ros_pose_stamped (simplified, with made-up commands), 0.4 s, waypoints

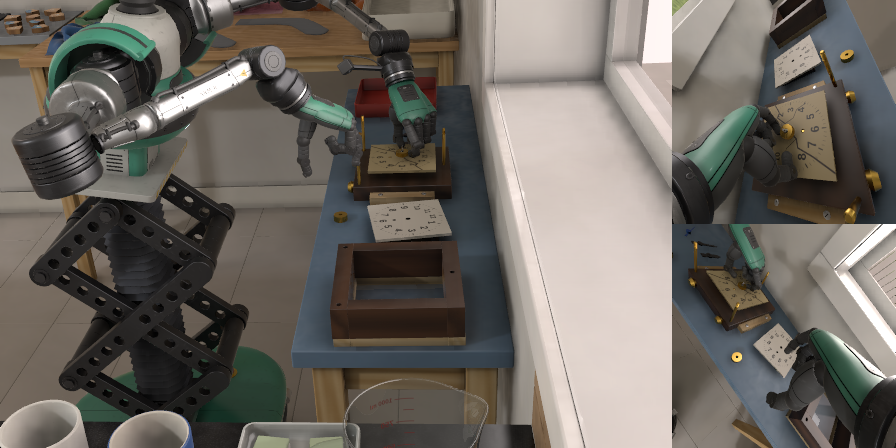R 421 -244 992, 1 0 -100, 91 41 1, 47, tips 15 4 123, 15 89 124, 7 44 74, -10 40 66, -21 39 59. L 544 11 896, 0 0 -100, -41 91 0, 17, tips 17 -26 106, 17 -71 108, 6 -43 74, -10 -40 66, -21 -39 60. Base. Camera 555 -1507 1552, -9 88 -47, 100 7 -7
right_pose: {position: {x: 0.4215, y: -0.2436, z: 0.9921}, orientation: {x: 0.544, y: 0.839, z: 0.002, w: 0.002}}
right_gripper: {position: 0.0473}
right_thumb: {thumb_x: 0.0147, thumb_y: 0.0040, thumb_z: 0.1235}
right_index: {index_x: 0.0147, index_y: 0.0889, index_z: 0.1239}
right_middle: {middle_x: 0.0066, middle_y: 0.0436, middle_z: 0.0737}
right_ring: {ring_x: -0.0096, ring_y: 0.0402, ring_z: 0.0656}
right_little: {little_x: -0.0214, little_y: 0.0391, little_z: 0.0593}
left_pose: {position: {x: 0.5442, y: 0.0112, z: 0.8964}, orientation: {x: -0.208, y: 0.978, z: 0.001, w: 0.003}}
left_gripper: {position: 0.0168}
left_thumb: {thumb_x: 0.0174, thumb_y: -0.0256, thumb_z: 0.1061}
left_index: {index_x: 0.0169, index_y: -0.0713, index_z: 0.1079}
left_middle: {middle_x: 0.0063, middle_y: -0.0434, middle_z: 0.0742}
left_ring: {ring_x: -0.0096, ring_y: -0.0403, ring_z: 0.0660}
left_little: {little_x: -0.0213, little_y: -0.0390, little_z: 0.0598}
base: {forward: 0.0000, left: 0.0000, turn_left: 0.000}

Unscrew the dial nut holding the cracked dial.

right_pose: {position: {x: 0.4204, y: -0.2428, z: 0.9930}, orientation: {x: 0.544, y: 0.839, z: 0.001, w: 0.003}}
right_gripper: {position: 0.0474}
right_thumb: {thumb_x: 0.0148, thumb_y: 0.0039, thumb_z: 0.1234}
right_index: {index_x: 0.0147, index_y: 0.0890, index_z: 0.1239}
right_middle: {middle_x: 0.0066, middle_y: 0.0444, middle_z: 0.0730}
right_ring: {ring_x: -0.0097, ring_y: 0.0406, ring_z: 0.0652}
right_little: {little_x: -0.0212, little_y: 0.0391, little_z: 0.0590}
left_pose: {position: {x: 0.5434, y: -0.0156, z: 0.8963}, orientation: {x: -0.208, y: 0.978, z: 0.001, w: 0.002}}
left_gripper: {position: 0.0151}
left_thumb: {thumb_x: 0.0172, thumb_y: -0.0254, thumb_z: 0.1061}
left_index: {index_x: 0.0170, index_y: -0.0680, index_z: 0.1074}
left_middle: {middle_x: 0.0063, middle_y: -0.0440, middle_z: 0.0747}
left_ring: {ring_x: -0.0096, ring_y: -0.0403, ring_z: 0.0657}
left_little: {little_x: -0.0211, little_y: -0.0391, little_z: 0.0593}
base: {forward: 0.0001, left: 0.0005, turn_left: 0.002}
